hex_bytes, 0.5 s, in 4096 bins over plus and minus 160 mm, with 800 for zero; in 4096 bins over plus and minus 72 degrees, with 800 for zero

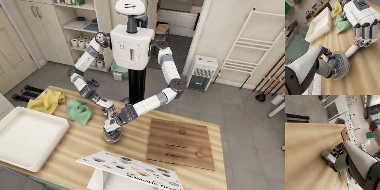R -192 828 584, 15 91 -40, 98 -10 15, 22, tips 16 28 124, 21 64 126, 3 66 125, -13 63 122, -27 61 109. L -148 787 441, -1 100 0, 100 1 2, 37, tips 15 -21 124, 24 -71 126, 6 -74 125, -10 -41 66, -21 -39 60. Base. Camera 845, 3 73 69, 100 -4 0

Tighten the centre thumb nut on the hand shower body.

800800800800800800ED97EF7FE80180080080080C7FB8038037E58018008008007DA7BC8077F27FE7C6C0D8097A17EF7FC8507F780A8277FE8008017F3800800800800800800
